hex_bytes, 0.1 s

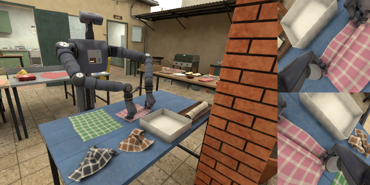R -53 507 936, -35 89 28, 70 45 -55, 0, tips 14 50 120, 21 57 126, 2 56 126, -12 49 122, -27 51 109. L 85 507 1104, -26 89 37, -51 -45 73, 0, tips 16 -41 124, 22 -54 127, 4 -50 126, -13 -47 122, -28 -49 109. Base. Camera 529, 1 32 95, 100 -4 0

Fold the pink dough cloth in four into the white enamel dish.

8067FE808800800800FFF8008008008008008008008008008008008008008008007FE7FA8057F880A7FFFFF800800800800800800800800800800800800800800800800800800
